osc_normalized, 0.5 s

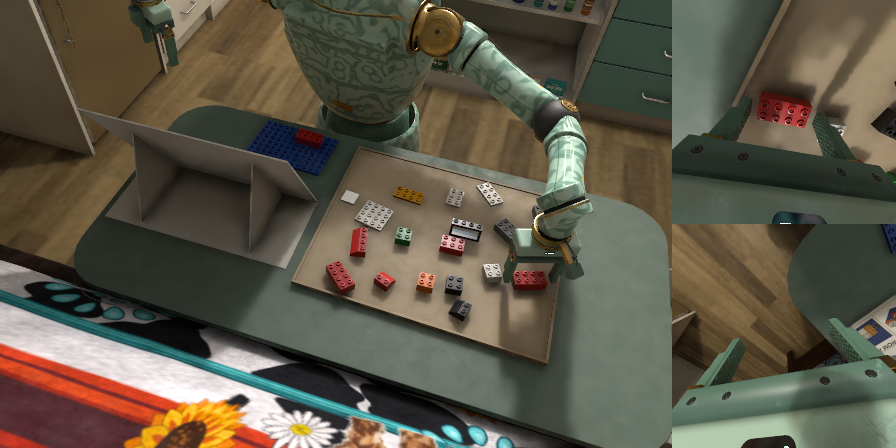R 455 -332 184, 0 0 -100, 35 94 0, 110. L 514 615 32, 0 0 -100, 50 -86 0, 80. Base. Camera 1272 590 957, -56 -31 -77, -50 87 2

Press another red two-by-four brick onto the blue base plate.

[0.000, 0.000, 0.000, 0.000, 0.000, 0.000, -1.00, -0.002, 0.003, -0.034, 0.000, 0.000, 0.000, 0.27, 0.000, 0.000, 0.000]
